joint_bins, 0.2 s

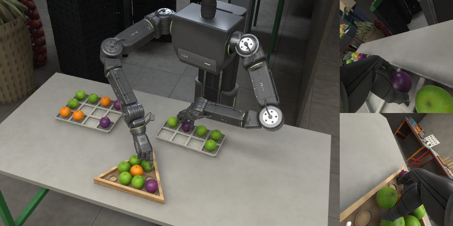R joints 84 17 -114 80 82 -27 9, 551 35 74, 0 0 -100, 51 86 0, 48, tips 12 -2 105, 12 80 106, 5 36 60, -8 34 52, -18 33 47. L joints 43 45 -86 128 66 -55 -35, 248 38 36, 0 0 -100, 35 94 0, 31, tips 13 -8 105, 13 -67 105, 5 -36 58, -8 -34 53, -17 -33 47. Torso joints 783. Base. Camera 1379 689 1191, -64 -42 -64, -56 83 1

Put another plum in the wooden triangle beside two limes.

140 155 122 156 134 130 117 152 128 128 128 128 128 128 128 128 129 128 128 128 128 128 128 131 129 130 132 130 125 132 48 128 128 128 128 128 128 128 128 127 128 128 127 128 129 127 126 128 128 128
